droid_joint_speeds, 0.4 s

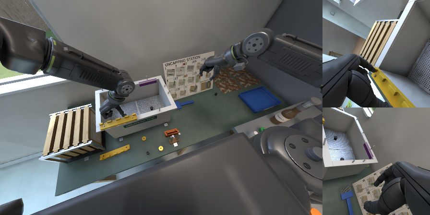R joints 85 95 -81 120 100 -57 -12, 424 -358 367, 0 0 -100, 82 58 0, 21, tips 13 16 105, 13 63 105, 5 36 62, -8 34 55, -18 33 50. L joints 120 0 -141 103 115 -77 149, 421 108 263, -25 4 -97, -23 -97 2, 50, tips 13 3 104, 13 -82 105, 5 -37 62, -9 -34 55, -18 -33 50. Torso joints 785. Base. Head -19 57. Camera 119 -25 715, 51 -18 -84, -33 -94 0

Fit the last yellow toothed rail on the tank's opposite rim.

[0.00, 0.00, 0.00, 0.00, 0.00, 0.00, 0.00, 0.74, 0.000, 0.000, 0.000, 0.000, 0.000, 0.000, 0.000, 0.000, 0.000, 0.000, 0.000, 0.000, 0.000, 0.000, 0.000, 0.17, 0.35, -0.08, 0.52, -0.69, 0.24, -0.21, 0.38, 0.000, 0.000, 0.000, 0.000, 0.000, 0.000, 0.000, 0.000, 0.000, 0.000, 0.000, 0.000, 0.000, 0.000, 0.000, 0.000, 0.000, 0.000, 0.000, 0.00, 0.00]
